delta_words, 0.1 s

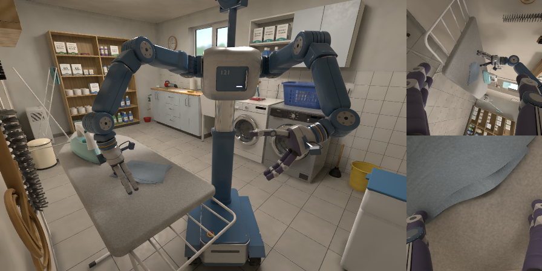R -300 399 601, 15 98 10, 68 -3 -74, 126, tips 0 -81 142, 12 90 139, -12 90 139. L 177 244 501, -91 40 -4, -40 -92 -1, 126, tips 0 76 146, 12 -74 147, -12 -74 147. Camera 1296, 0 34 94, 100 0 0

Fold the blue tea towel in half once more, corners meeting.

R down 3 tipright 1t500501501i500500500m500499500 L left 1 near 1t500500499i500501500m500500500
